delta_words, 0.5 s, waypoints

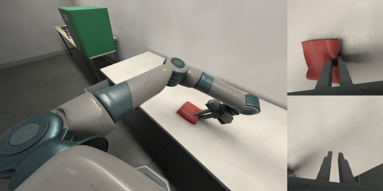R 590 365 107, 0 100 0, 6 0 -100, 18. L 354 547 339, -29 89 34, 58 45 -68, 15. Base. Head 32 46. Camera 1366, 0 72 69, 100 0 0

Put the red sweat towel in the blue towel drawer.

R right 0 L left 12 up 38 away 15 tipnear 2 tipright 2 close 8
